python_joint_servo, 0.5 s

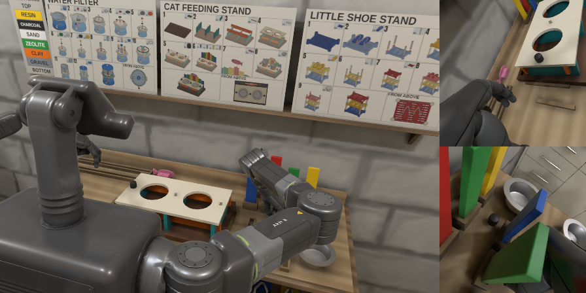R joints 92 41 -91 82 62 -101 135, 582 -314 811, 11 14 -98, -3 -99 -14, 13, tips 16 33 124, 24 60 125, 6 62 125, -10 40 62, -21 39 56. L joints 104 78 -84 110 105 -65 -15, 460 313 950, 0 0 -100, -69 72 0, 70, tips 15 -4 125, 23 -89 126, 6 -90 126, -10 -40 66, -22 -39 60. Torso joints 201. Base. Camera -284 -342 1510, 86 22 -47, 26 -96 3
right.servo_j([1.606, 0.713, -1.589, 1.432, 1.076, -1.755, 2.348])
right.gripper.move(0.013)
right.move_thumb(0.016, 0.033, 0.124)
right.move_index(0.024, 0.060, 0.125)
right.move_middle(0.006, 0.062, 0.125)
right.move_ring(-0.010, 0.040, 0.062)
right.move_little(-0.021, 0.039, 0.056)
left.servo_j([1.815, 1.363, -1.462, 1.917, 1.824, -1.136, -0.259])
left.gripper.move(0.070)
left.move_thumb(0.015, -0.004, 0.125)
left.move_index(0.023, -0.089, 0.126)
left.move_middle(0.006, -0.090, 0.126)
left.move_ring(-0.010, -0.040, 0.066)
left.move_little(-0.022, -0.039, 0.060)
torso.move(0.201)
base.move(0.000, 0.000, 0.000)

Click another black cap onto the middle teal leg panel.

right.servo_j([1.654, 0.726, -1.564, 1.486, 1.090, -1.801, 2.290])
right.gripper.move(0.000)
right.move_thumb(0.017, 0.050, 0.118)
right.move_index(0.022, 0.052, 0.122)
right.move_middle(0.005, 0.053, 0.121)
right.move_ring(-0.010, 0.041, 0.057)
right.move_little(-0.021, 0.040, 0.052)
left.servo_j([1.816, 1.364, -1.461, 1.918, 1.824, -1.136, -0.258])
left.move_little(-0.021, -0.039, 0.060)
